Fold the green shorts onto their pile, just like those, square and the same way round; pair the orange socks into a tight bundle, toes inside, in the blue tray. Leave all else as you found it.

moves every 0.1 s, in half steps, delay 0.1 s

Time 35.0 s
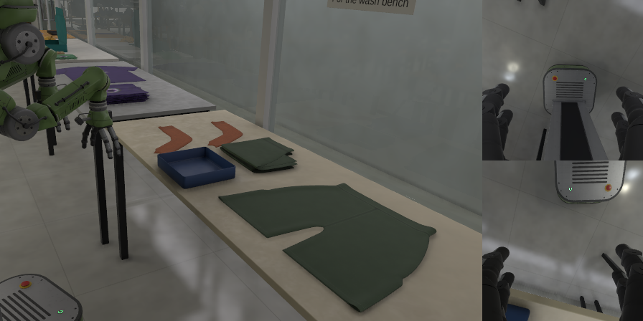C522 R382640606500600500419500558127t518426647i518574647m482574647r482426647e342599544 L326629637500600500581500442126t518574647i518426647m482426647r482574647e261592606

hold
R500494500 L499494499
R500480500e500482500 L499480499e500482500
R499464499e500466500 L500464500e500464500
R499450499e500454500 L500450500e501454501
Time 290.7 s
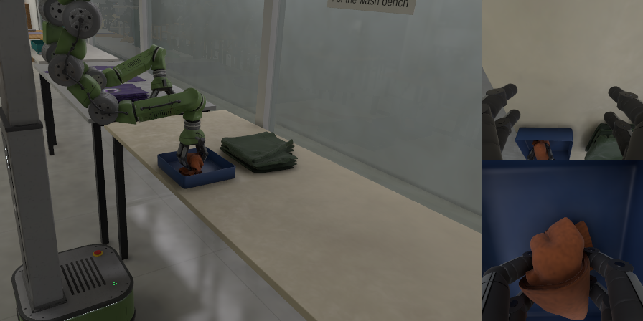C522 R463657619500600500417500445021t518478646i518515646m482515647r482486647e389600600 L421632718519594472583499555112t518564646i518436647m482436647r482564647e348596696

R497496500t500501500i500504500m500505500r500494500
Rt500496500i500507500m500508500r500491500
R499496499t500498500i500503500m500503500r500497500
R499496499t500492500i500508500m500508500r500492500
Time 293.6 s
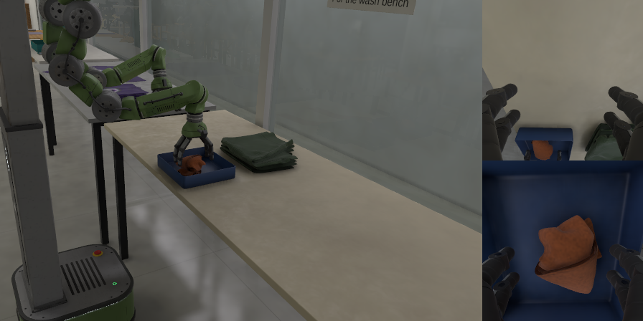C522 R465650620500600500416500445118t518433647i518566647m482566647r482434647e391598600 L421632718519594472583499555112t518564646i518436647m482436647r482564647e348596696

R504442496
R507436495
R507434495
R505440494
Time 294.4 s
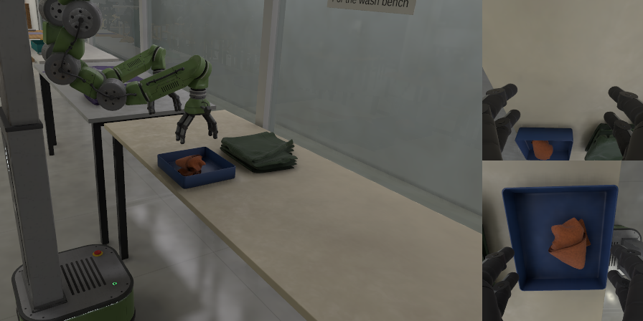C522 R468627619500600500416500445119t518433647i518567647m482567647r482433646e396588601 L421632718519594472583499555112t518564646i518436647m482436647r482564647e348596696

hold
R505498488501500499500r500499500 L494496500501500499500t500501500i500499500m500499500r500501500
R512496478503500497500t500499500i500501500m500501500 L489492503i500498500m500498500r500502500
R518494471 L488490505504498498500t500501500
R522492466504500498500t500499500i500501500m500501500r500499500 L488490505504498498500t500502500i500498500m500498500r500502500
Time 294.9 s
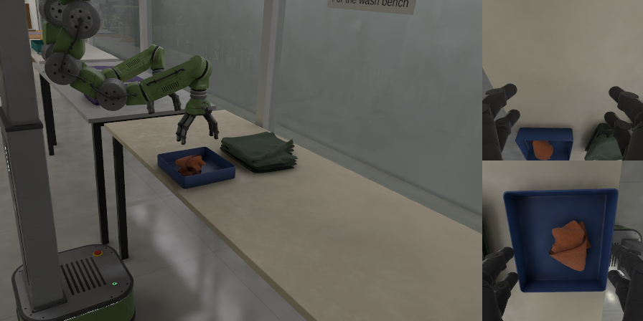C522 R469628618500600501417501445119t518432647i518567647m482568647r482432646e396588601 L421631719520594472583499555113t518565646i518435647m482435647r482565647e347596695

R526492465505500497500i500501500 L486490506504498498500m500499500
R526494462505500497500t500499500i500501500m500501500r500498500 L482488508504498498500t500502500i500498500m500498500r500502500
R529492459504500496500i500501500m500501500 L482486508505500497500i500499500m500499500r500501500
R530490457504500496500t500498500i500501500m500502500 L482486508505500497500t500502500i500498500m500498500r500502500
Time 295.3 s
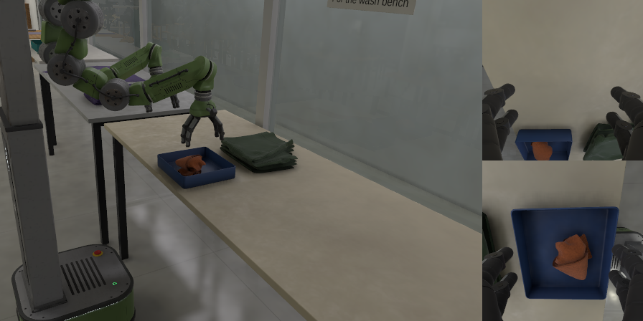C522 R475626610502600504417504445123t518431647i518569647m482569646r482431646e400587599 L418629720522595476582496557119t518567646i518433647m482433647r482567647e345596694

R532490456504500496500i500501500m500501500 L482486508505498497500
R531492453505500497500i500502500m500501500r500499500 L481486510504498498500t500502500i500498500m500498500r500502500
R533490454505502497500i500501500 L481486510505498497500
R533490454505502497500t500499500i500501500m500501500r500498500 L481486510505498497500t500502500i500499500m500498500r500501500
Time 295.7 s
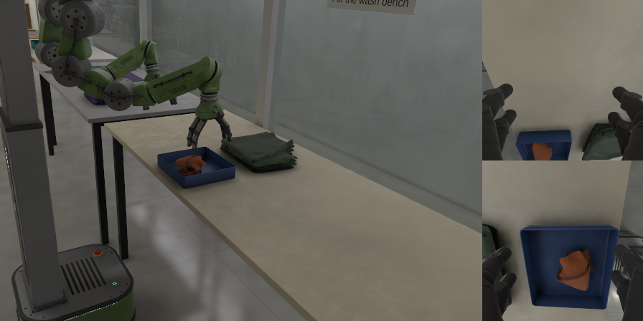C522 R482625600504600508417508445127t518429647i518571646m482571646r482429646e406586596 L414626722524595480582492557123t518570646i518430646m482430647r482570646e342596693

R532492456504500496500m500501500 L482486508505498497500i500499500r500501500
R530492454505500494500t500498500i500501500m500502500 L481486507504498498500i500498500r500502500
R527492457504500496500 L482488508504498498500t500501500m500499500
R528490460504500496500i500501500r500499500 L482488508504500498500t500502500i500498500m500498500r500502500
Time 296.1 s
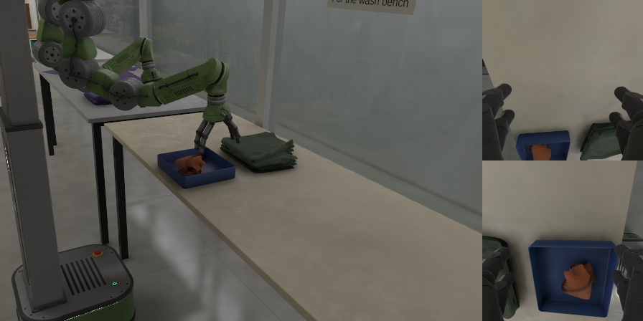C522 R489623591507599512417512446127t518427647i518572646m482573646r482427646e412584592 L411623724526595484581488558126t518572646i518428646m482428646r482572646e339596692

R526492465504500496500 L484488509505500497500
R524492468504502496500i500501500 L483490507
R520494472503500497500 L488492505504498498500
R514494475503500497500 L490492505
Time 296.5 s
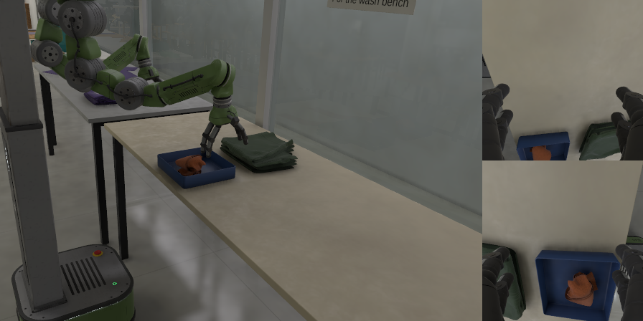C522 R495622583509598516417516447127t518426647i518574646m482574646r482426646e417582589 L408621726528595487580484558126t518574646i518426646m482426646r482574646e337596691

R508496485 L492496503
hold
hold
R496498502500500500500
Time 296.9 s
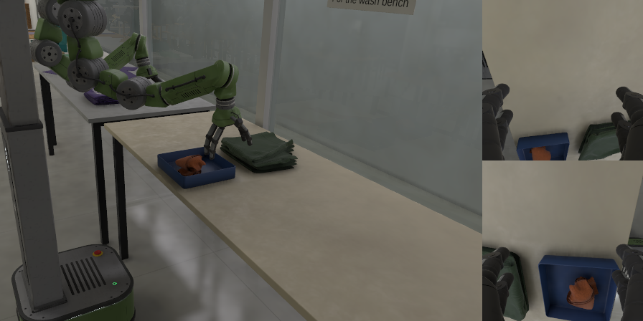C522 R498621580510598517417518447127t518426647i518574646m482573646r482426646e419582587 L407620727528595488580483558126t518574646i518426646m482426646r482574646e336596690

hold
hold
hold
hold
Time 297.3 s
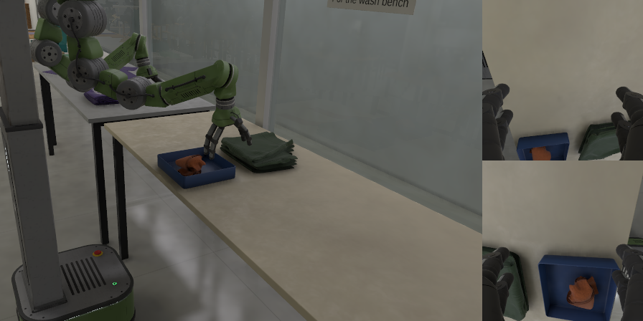C522 R498621580510598517417517447127t518426647i518574646m482573646r482426646e419582587 L407620727528595488580484558126t518574646i518426646m482426646r482574646e336596690

hold
hold
hold
hold
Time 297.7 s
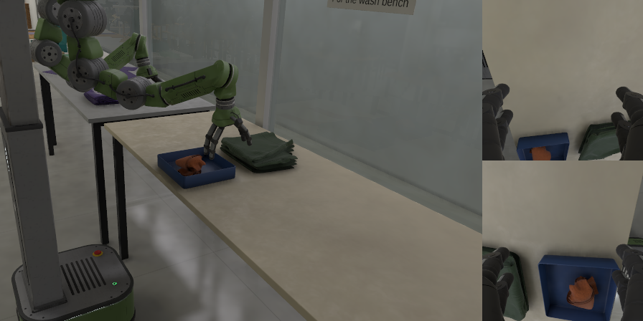C522 R498621580510598517417517447127t518426647i518574646m482573646r482426646e419582587 L407620727528595488580484558126t518574646i518426646m482426646r482574646e336596690

hold
hold
hold
hold
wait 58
done
